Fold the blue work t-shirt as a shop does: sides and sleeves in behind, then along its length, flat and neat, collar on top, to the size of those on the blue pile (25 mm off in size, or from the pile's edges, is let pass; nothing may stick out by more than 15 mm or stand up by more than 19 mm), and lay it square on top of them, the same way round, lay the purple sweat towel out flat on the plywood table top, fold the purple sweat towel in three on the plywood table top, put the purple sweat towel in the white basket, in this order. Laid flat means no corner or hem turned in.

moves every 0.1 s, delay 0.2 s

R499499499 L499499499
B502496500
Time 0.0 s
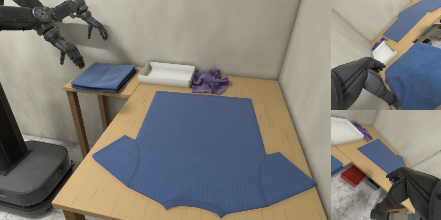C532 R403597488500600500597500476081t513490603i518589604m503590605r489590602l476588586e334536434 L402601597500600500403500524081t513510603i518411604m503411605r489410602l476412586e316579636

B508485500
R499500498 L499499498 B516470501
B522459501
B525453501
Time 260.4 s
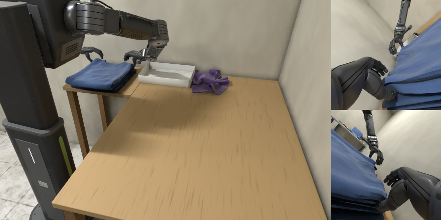C532 R446638596457584534434446551051t510506604i518569605m503570605r490570602l477572591e492571512 L395639609554584510417555485048t512491604i518430605m504431605r489430602l476428592e308570564

Rt505504500 Lt501501500
hold
hold
Rt499499500
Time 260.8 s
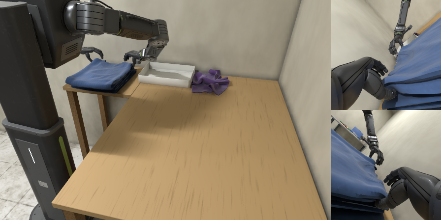C532 R446639596457584533433446552047t514510605i518569605m503570605r490570602l477572591e492571512 L395639609554584510418555485047t513490604i518430605m504431605r489430602l476428592e308570564

Rt498498500
hold
hold
Lt500502500
hold
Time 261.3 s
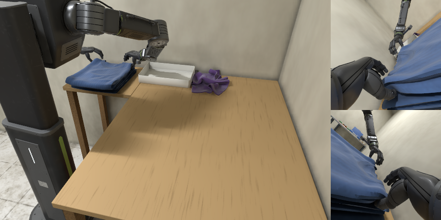C532 R446639596457584533434446552048t513509605i518569605m503570605r490570602l477572591e492571512 L395639609554584510418555485048t513491604i518430605m504431605r489430602l476428592e308570564

hold
Lt499502501
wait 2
Lt499502500
hold
R499500499t499502500i500498500m500498500r500498500l500497500 L500500499500501500500t500501499i500502500m500502500r500502500l500503500
R498501499499498499500t500507500i500496500r500494500l500493500 L500500498500503502500t500502499i500501500m499500500r500503500l500504500
R498501498498496498500t500502500i500497500m500497500r500497500l500496500 L500500497500504503500t500491499i500506500m500503500r500507500l500507500
R498501498497495497500t500506500i500497500r500494500l500495500 L500500496500505505500t501476496i500514499m500507499r500507500l500506500
R498501497497495496500t501517497i500490499m500494499r500495500l500496500 L500500497499505505500t502473495i500515498m500509499
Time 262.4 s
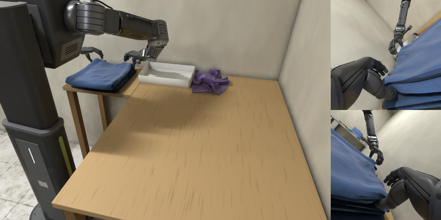C532 R445639596457584533433446551045t513511605i518568605m503569605r490568602l477569591e492571513 L395639609553584509417554486047t513491605i518432605m504431605r489431602l477430592e309570564

R498500497497495495500t500503500i500496500m500495500r500497500l500498500 L500500497499506506500t504465486i499521494m500514497r500506500l500506500
R499500497497495495500t501515497i500491499m500494499r500495500l500495500 L500500498499505506500t502482493i499514496m500512498r500509500l500508500
R500500497497494495500t502526490i500485496m501490498r500494500l500494500 L500500497500506506500t500497499i500507499m500507499r500509500l500509500
R500500497497494495500t504536482i499479493m501488496r500494500 L500500497500505505500t499504502i500504500m500502501r500507500l500507500
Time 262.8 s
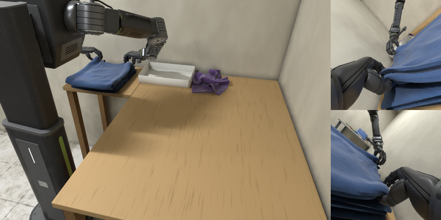C532 R445640595459587528428450549027t513522604i518560605m503564605r490562602l477564591e491569515 L395639608549587505414549491008t514465600i517447603m503441604r489438602l476437592e311567566

R500500497497494495500t503527486i499483494m500489497r500494500l500494500 L499500497500506505500t499504502m500502501r500506500l501506500
R500500497497495496500t502515493i499487496m500493499r500495500l500495500 L498500498499505505500i500504500
R501500497498497497500t502511495r500496500l500495500 L498499498500504504500l500503500
Rt502514493i500485495m500493498r500496500l500496500 Lt500495499i500505499m500503500r500502500
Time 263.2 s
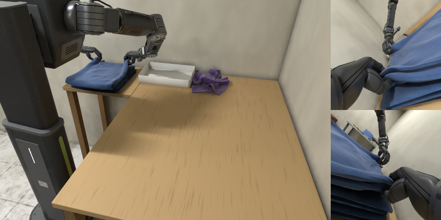C532 R445640595462590522423456546002t514539598i517553603m504555603r490556602l477558591e489567518 L395640608544590502410544496007t514467601i517449604m503447604r489448603l476447592e313564568

R500500497i500484495m500492498r500496500l500496500 L498500498t501486495i500510497m500505499r500502500l500502500
R500499497t503519489i500482493m500491497 L498500498t502481492i500513496m500507498
R501499497t504522487i500480492m501490497r500497500l500498500 L498500498t503474485i499518492m501509496r500502500l500502500
R501500497t504524485i500479491m501489496l500498500 L498500498t504473484i499520491m501510496r500503500l500503500
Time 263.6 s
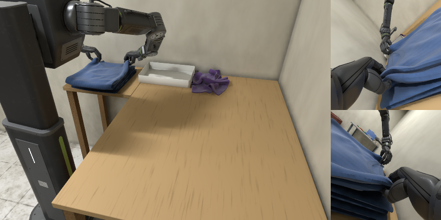C532 R445640594464591519420459545002t514539600i517553604m503553604r490551602l476552591e488565519 L394640607541591501409541499005t514467602i517450604m503449604r489451603l477450592e315562569

R501500497t504525484i498478491r500498500 L498500498t504471482i499522490m501511496
R501500497t503526483i498477490m500488495r500498500l500498500 L498499498t504471482l500502500
R502499497i501476490m500488495r500498500 L498499498t504470480i500523489m500512495r500502499l500502500
Rt504527482m500487495l500498500 L498499498t504469480i499524489r500503500l500502500
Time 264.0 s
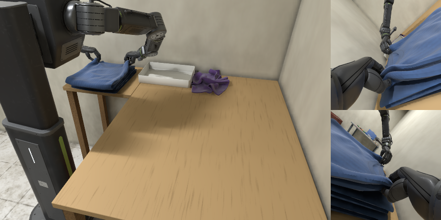C532 R445640594464591519420459544001t513539600i516553605m504552605r490548602l476549591e489565518 L394640607541591501409541499002t514465602i516450605m504451604r489454603l477453592e314562569

R501499497t504527482i498476489 Lm500513494l500502500
Ri499475488m501486494r500498500 Lt504468479
Rt504528481l500499500 Li498525488m500514494r500502500l500502500
hold
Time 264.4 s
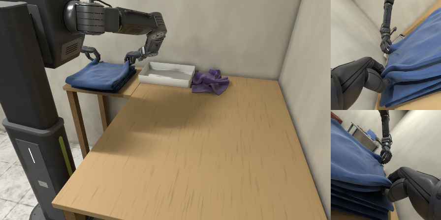C532 R446640593464591520420459544001t514539601i518552606m503552605r489547603l476547591e489565518 L393640607541591501409541499002t514465602i518450606m504451605r489457603l477455592e314562569

Lm501514494
Lt505466478i498526487l501502499
Rl500499500 Lr500501500
Ri499474488r500499500
Lt505466477i498527487m503514493
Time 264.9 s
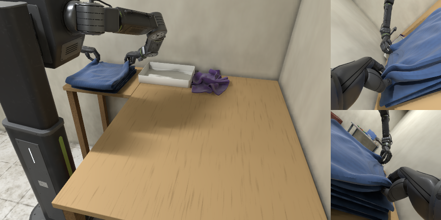C532 R446640593464591519420459544001t514539601i518552606m504552606r489545603l476546591e489565518 L393640607541591501409541499001t514465602i517451606m501453606r489459603l477458591e314562569

Lr500501500
R500499500 Lt505465477
R500499501 L499499501500499500500i498528486r500501500l500501500
R501498502 L500499502t505464476m504514493
R501498504501501500500 L500499504r500501499
R501498505 L501499504500499501500m504515493l500501500
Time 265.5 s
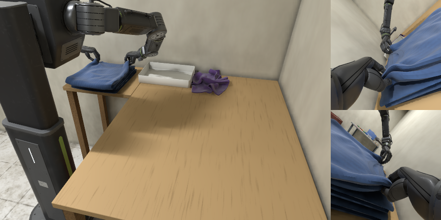C532 R446640593464591519420459544001t514539601i517552606m504552606r489544603l476546591e489565518 L393640607541591501409541499001t514465603i518451606m500453606r489460603l477459591e314562569

R501498506500502500500 L501498505500498501500
R501498506500502499500 L501498506
R501497507500502499500 L501498507500498500500t505463475i498529485
R501497508500502499500 L501498507500498500500
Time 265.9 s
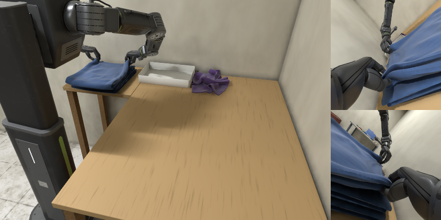C532 R446640595464591520421459545001t514539601i517552606m504552606r489544603l476546591e488566519 L393640609541591501409541497000t514465603i517451606m500454606r489461602l477460591e315562569

R501497508500502500500 L501498507500498500500i498529486
R502498508500502500500 L501497507500498500500m504515492
R501498507501502500500 L501497507
R501498506501502500500 L501498506500498500500
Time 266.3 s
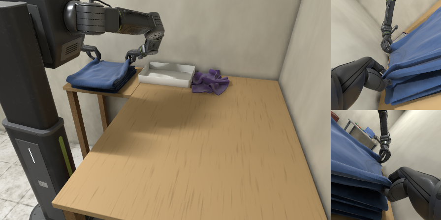C532 R446639598465591521422459547001t514539601i517552606m504552606r489544603l476546591e486566520 L394639611541591502409541495001t514466603i518452607m500454606r489461602l477460591e316562569

R501497505 L501498505
R501497505500502500500 L501498504
R501498504 L501498504
L501499502501499500500
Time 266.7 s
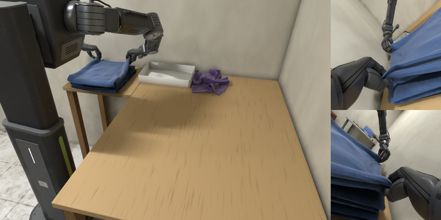C532 R447639601465591522423459548001t514539601i517552606m504552606r489544603l476546591e485566521 L394639614541591502409541494001t515466604i518452607m505453607r489461602l477460591e317562570

R500499501 L500499501
hold
hold
hold
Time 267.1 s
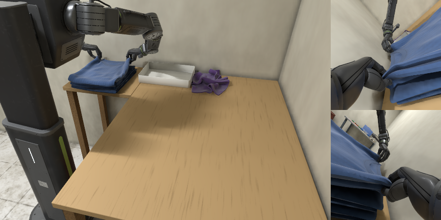C532 R447639602466591522423459549001t514539601i517552606m504552606r489544603l476546591e484566522 L394639615541591503409541493001t515466604i518452607m505453607r489461602l477460591e318563570

R500499499500501500500 L500499500
R501499500500502500500 L500499501500499501500
R501498502500503500500 L501499502
R501498503500503499500 L501499503
R501498504500503499500m500485494 L501499504500498500500
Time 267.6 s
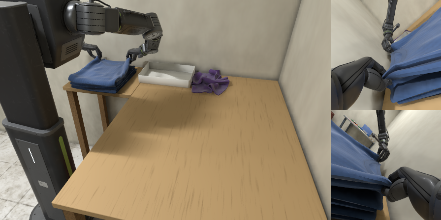C532 R447639602466591522424459550001t514539601i517552606m504552606r489544603l476546591e484566522 L394639615540591503409541493001t515466604i518452607m505453607r489461602l477460591e318563570

R501499504500503499500 L501499504
R501499503500503500500 L501499504
R501499502t504527483i500475489m502486494 L501498503500499500500t504462476
R502499501t503520489i500479492m502489495r500499500l500499500 L500498501t502470484i498522490m499512494r500498501l499498501
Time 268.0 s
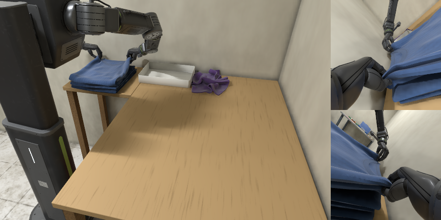C532 R447638604467592523425460553000t513539601i517552606m502552606r489544603l476546591e484566522 L395639617540591504409540491001t515466604i518452607m505453607r489461602l477460591e319563570

R502498499t502517492i500482494m501490496 L498498500t500487495i499510495m499505496r500494501l500495501
R503498498t502511495i501486495m500492496r500501500l500501500 L497499499t498504500i500498499m499497498r499488501l499489501
R503498497t501499501i502493498m500497498r500506500l500506500 L497499499t498502500i500502498m500501498r500493500l500494500
R503499497t499489503i501500499m500501499r500510500l500509500 L497499498t498508500i500497498m500497498r501493499l500491500
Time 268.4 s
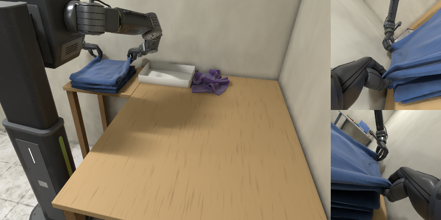C532 R448638605467591524426460554001t513538602i515552606m503551606r489543603l476545591e483566522 L395638618540591504409540491002t514466604i518451607m503452607r489458602l477457592e319563570

R502499496i501499499m500499499r500507500l499506500 L497498498t498505500i499500498m500499499r501497500l501496499
R502499496t499487501i501505499m500504499r500508500l500508500 L497498498t499509500i499494498m501493499r500492500l500492500
R502498496t500494501i501502500m500501500r500502500l501503500 L497498498t500504500i500496500m500497500r500496500l500496500
R502498497t500494500i500506500m500506500r500506500l501506500 L497499498t501505501i500493501m500494501r500493500l500493500
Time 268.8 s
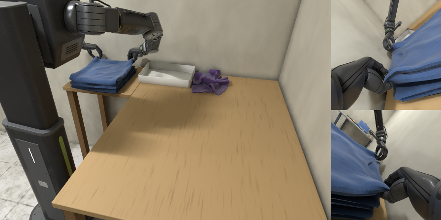C532 R449638604467591524426460554011t512528604i517551605m503552605r489552602l476553591e484566522 L394638618540591504409540490012t512474604i518449605m503449605r490450602l477448592e318563570

R502498497t500499500i500502500m500503500r500503500l500503500 L497499498t501502500i500496501
R502499497t500496500i500506500m500506500r500506500l500506500 L497499498t500504500i500495500m500495500r500494500l500494500
R502499497t500499500i500502500m500502500r500502500l500502500 L497498498t500501500i500499500m500498500r500498500l500498500
R502499497t500494500i500506500m500506500r500506500l500506500 L497498498t500505500i500495500m500495500r500495500l500495500
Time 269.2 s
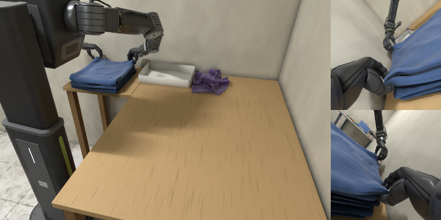C532 R449638603467591524426460554022t512522605i518556605m503557605r489557602l477559591e485566521 L393638617540591504409540490024t513479605i517442605m503443606r490442602l477441592e318562570

R502498497t500498500i500501500m500501500r500501500l500501500 L497498498t500502500i500498500m500498500r500498500l500498500
R502498497t500494500i500506500m500506500r500506500l500506500 L497499498t500506500i500494500m500494500r500494500l500494500
R502498497t500498500i500502500m500501500r500501500l500501500 L497499499t500502500i500498500m500498500r500498500l500498500
R502499496t500493500i500507500m500506500r500506500l500506500 L497499499t500506500i500494500m500494500r500494500l500494500
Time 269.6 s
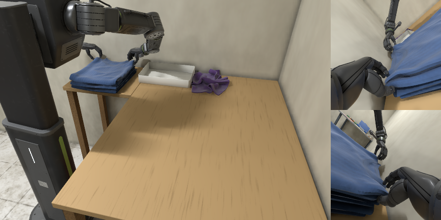C532 R450638603467591524426460554030t512518605i518561605m503561605r489561603l477563592e486566521 L392638617540591504409540490031t512482605i517438605m503439605r489438602l477437592e317562570

R502499497 Lr500496500
Ri500504500l500504500 L498499498
R501498498
hold
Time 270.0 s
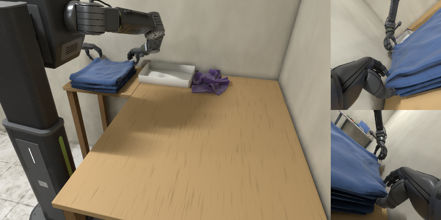C532 R451638602467591524426460554042t512512605i518567605m503566605r489567603l477569592e487565520 L391638617540591504409540490043t512488605i518433605m503433605r489432602l477431592e316562569

hold
hold
R500497499500500499500 L500496499500500501500
R500494498499500498500 L501493499500500502500
R500491498499499497500 L501490499500501503500
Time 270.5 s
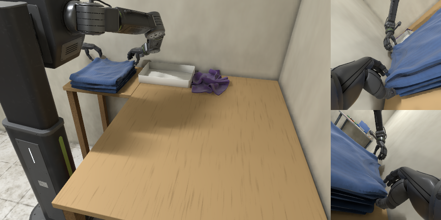C532 R451637602467591524426460554044t512511605i518568605m503567605r489567603l477569592e487565520 L391638617540591504409540490044t512489605i518432605m503432605r489432602l477430592e316562569

R500489498498499497500 L501488499500501504500
R500489498498498497500 L501488499500501505500
R500488499497498496500 L502487499499501505500
R499489499497497495500 L502488498499502506500
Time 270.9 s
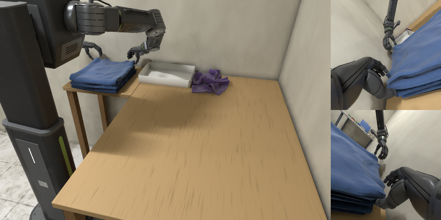C532 R451635602470593522425462554044t512511605i518568605m503567605r489567603l477569592e488562520 L391635617538593504408538491044t512489605i518432605m503432605r489432602l477430592e316559570

R499490500496497495500 L502490498499502506500
R498493500496497494500 L504493498500502507500
R496496500496497494500 L506496498500503507500
R491497501496497494500e489495509 L510498497500503508500e517494504
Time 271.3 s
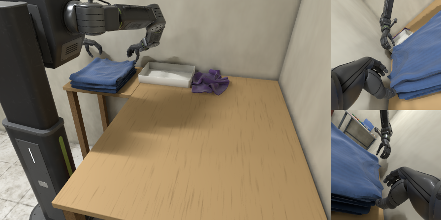C532 R451632602474595518421468553044t512511605i518568605m503567605r489567603l477569592e487557522 L391632617532595502406532492044t512489605i518432605m503432605r489432602l477430592e317553571

R487499502496497493500e486496510 L513499496499503508500
R484498503496497493500e485498511 L516499496500503508500
R484499504496498493500 L517498496500504508500
R486499503496498493500 L515499496500504507500e523495504
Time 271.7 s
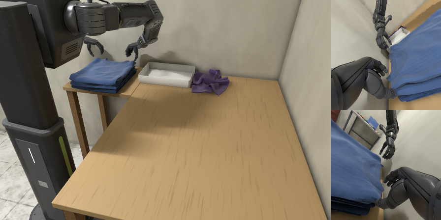C532 R449631603480597513418476551044t512511605i518568605m503567605r489567603l477569592e484554525 L394631616524597501403524495044t512489605i518432605m503432605r489432602l477430592e322550572

R488500502497498494500 L512499497500503507500e519498502
R491502502497498494500 L509502497500502506500e515502502
R493505501498498495500e487507507 L507505497500502506500e513505503
R494509500498498496500e488512506 L505509498500502505500
